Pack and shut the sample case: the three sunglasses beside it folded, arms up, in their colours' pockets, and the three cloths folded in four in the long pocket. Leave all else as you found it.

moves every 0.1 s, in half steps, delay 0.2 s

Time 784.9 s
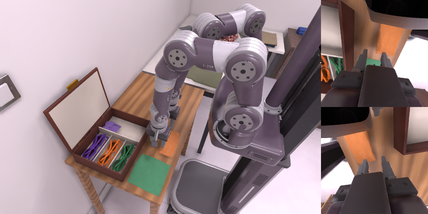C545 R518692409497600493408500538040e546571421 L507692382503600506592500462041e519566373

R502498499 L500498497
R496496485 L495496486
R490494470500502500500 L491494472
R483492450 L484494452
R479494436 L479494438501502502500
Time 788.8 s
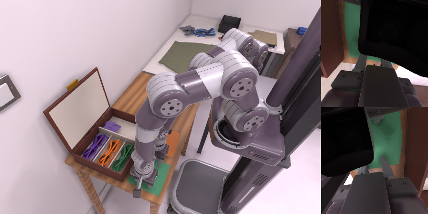C545 R504703363497600494409500541040e543595395 L493703340502600506591500460041e507578339

L501502502
hold
R502504503498500501496 L501502502500500500496
hold
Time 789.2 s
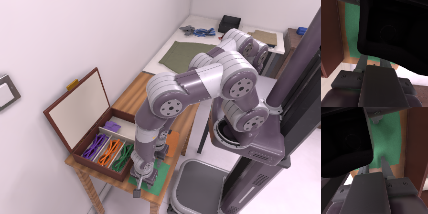C545 R504703363497600494409500541037e543595395 L493703340503600506591500460037e507578339

L501502502500500500497
hold
hold
hold
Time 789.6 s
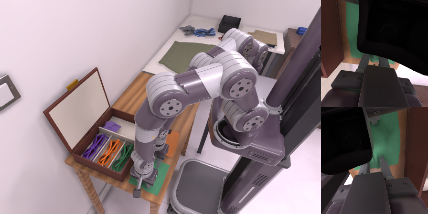C545 R504703363497600493409500541033e543595395 L493703340503600506592500460031e507578340

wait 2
L501502502500500500503
R501506502
hold
L503502500502502499497
R502504503
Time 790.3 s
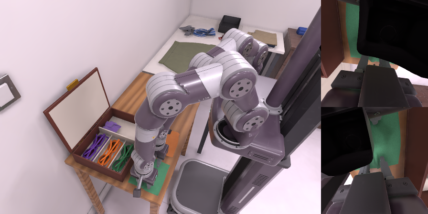C545 R504703363497600493409500541033e543595395 L493703340502600506592500460033e507578340

L501504502500500500500
L501504502500500500509
L501502502
hold
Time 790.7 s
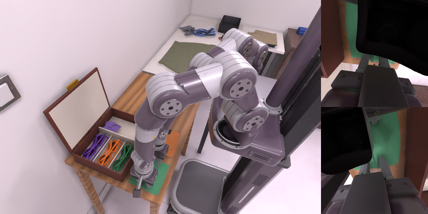C545 R504703363497600493409500541033e543595395 L493703340502600506591500459031e507578340

R502506503
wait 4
R502504503
hold
L503504500
R503506500
L501502502
hold
R502504503
